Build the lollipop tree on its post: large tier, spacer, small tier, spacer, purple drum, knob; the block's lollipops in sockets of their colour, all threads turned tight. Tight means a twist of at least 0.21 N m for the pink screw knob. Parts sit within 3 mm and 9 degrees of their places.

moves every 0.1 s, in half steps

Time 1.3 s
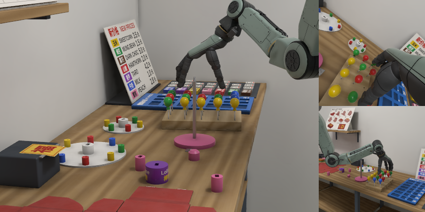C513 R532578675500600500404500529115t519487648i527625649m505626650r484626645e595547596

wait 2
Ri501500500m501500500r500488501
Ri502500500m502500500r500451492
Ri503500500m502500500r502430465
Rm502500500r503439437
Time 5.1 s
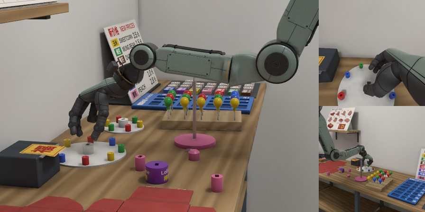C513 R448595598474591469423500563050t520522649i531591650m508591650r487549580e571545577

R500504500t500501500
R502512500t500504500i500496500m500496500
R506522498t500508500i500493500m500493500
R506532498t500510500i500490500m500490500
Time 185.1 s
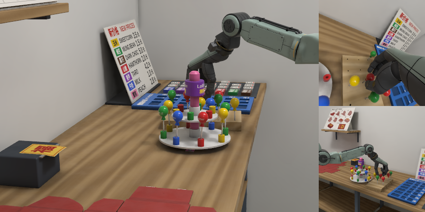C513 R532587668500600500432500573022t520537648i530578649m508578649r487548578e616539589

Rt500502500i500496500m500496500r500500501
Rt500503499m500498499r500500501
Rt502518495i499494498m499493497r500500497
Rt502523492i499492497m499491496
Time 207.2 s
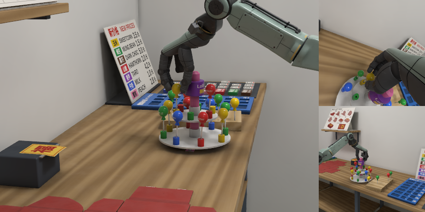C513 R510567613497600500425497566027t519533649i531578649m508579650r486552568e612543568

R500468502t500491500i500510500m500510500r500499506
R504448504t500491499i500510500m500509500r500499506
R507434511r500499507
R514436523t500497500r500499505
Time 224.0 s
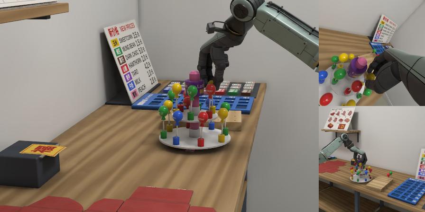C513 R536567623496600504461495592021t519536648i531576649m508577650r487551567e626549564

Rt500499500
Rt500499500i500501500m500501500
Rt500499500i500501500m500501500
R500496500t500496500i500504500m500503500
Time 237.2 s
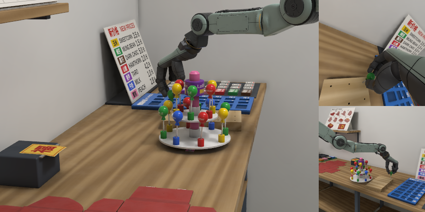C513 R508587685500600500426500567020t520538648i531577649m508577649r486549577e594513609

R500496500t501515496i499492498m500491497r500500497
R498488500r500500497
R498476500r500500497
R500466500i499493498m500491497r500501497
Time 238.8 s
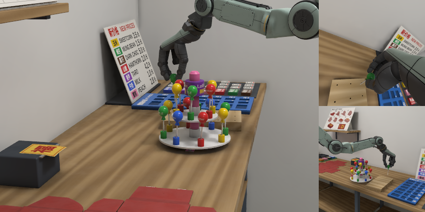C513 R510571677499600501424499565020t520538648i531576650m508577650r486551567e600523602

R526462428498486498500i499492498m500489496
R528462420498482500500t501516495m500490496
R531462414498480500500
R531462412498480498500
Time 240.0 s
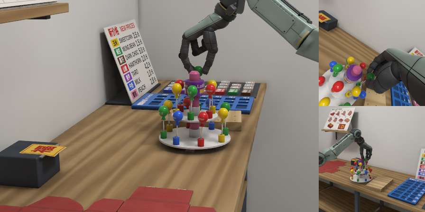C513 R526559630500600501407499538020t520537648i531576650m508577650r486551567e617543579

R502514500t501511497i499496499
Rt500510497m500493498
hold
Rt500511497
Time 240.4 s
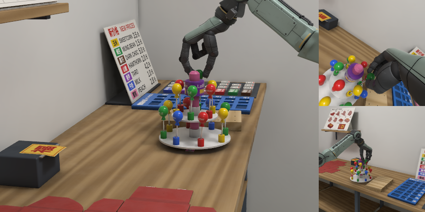C513 R527561630500600500407500538020t520537648i531576650m508577650r486551567e618544578

R498500500500500502500m500493497
R500502502500500506500
R502504504499500508500
R502510502499500508500
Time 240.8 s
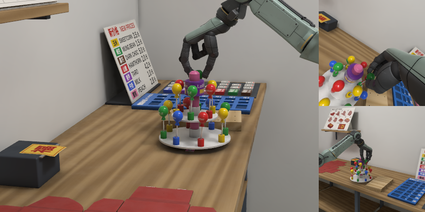C513 R526561631496600500407496538020t520537648i531576650m508577650r486551567e620544578

R500518500
R498524500
R496524502
R496518504
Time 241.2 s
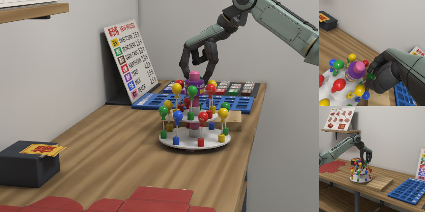C513 R526566631494600500407495538020t520537648i531576650m508577650r486551567e622545577

R496510504
R496504502
R498500500502500502500
hold
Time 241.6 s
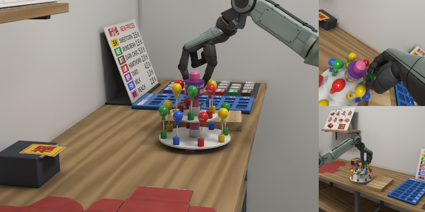C513 R526567632494600500407494538020t520537648i531576650m508577650r486551567e622545577

hold
R500502500500500500500t501507498i499497499m500495498
Rt500501500i500499500m500499500
Rt500499500i500501500m500501500
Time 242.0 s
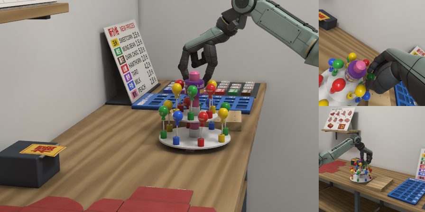C513 R526567632494600500407494537022t520536648i531576650m508577650r486551567e622545576

hold
Rt500499500i500501500m500501500
R500496500i500502500m500501500
R500484500t500496500i500505500m500504500
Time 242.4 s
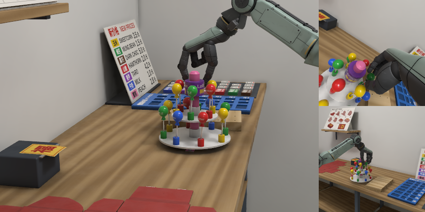C513 R526567632494600500407494537025t519535648i531578650m508579650r486551567e622545576

R500468500t500491500i500508500m500508500r500498505
R498450500t500489500i500510500m500510500r500497507
R496438496r500498509
R492438479500500498500r500499507
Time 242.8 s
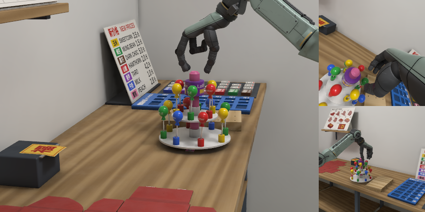C513 R525555631494600501408494538045t519524648i531588650m508589650r486549576e618544579

R483444459r500500505
R475456434500500496500
R466466415498500494500
R461476407498500494500r500500501
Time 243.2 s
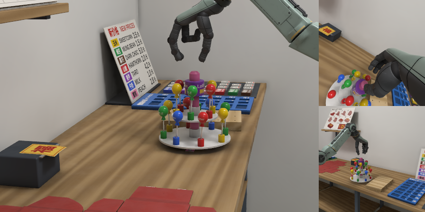C513 R519546615497600500407497538047t519524648i531589650m508590650r486549579e612542576

R461482407498500494500
R465486413
R470488423500500498500
R480492444500500498500
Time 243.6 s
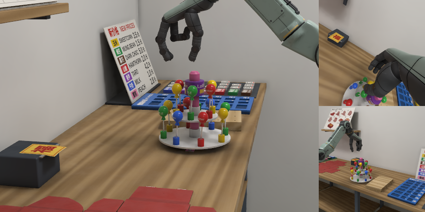C513 R511543597500600501408500538047t519523648i531589650m508590650r486549580e605540569

R489496467
R495498488
R498498498
hold
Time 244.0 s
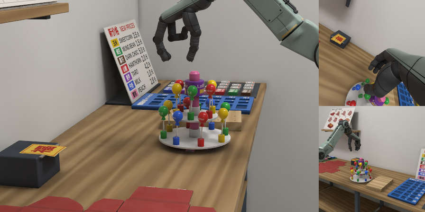C513 R510542594500600500408500538047t519523648i531589650m508590650r486549580e604539568

hold
hold
hold
hold
hold
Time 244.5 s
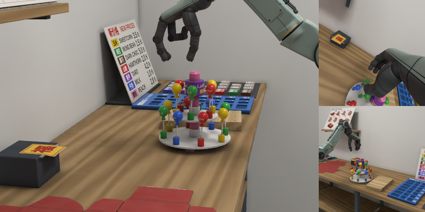C513 R510542594500600500408500538047t519523648i531589650m508590650r486549580e604539568

hold
hold
hold
hold
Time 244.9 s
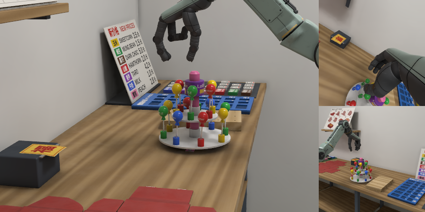C513 R510542594500600500408500538047t519523648i531589650m508590650r486549580e604539568

done
